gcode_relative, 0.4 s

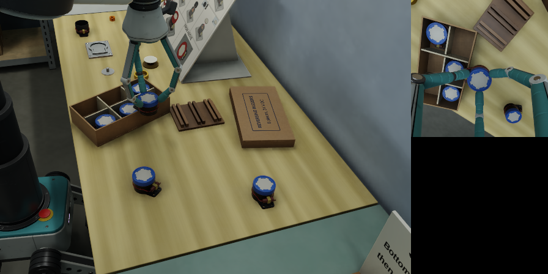R 400 -169 97, 0 0 -100, 31 -95 0, 38, tips 0 -26 198, 22 13 199, -22 13 198. Base. Camera 370 -902 624, 16 74 -66, 98 -16 6

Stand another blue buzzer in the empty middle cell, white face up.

G91 G1 X-29.1 Y36.1 Z-0.2 A0.2 B0.1 C32.3 S23.5
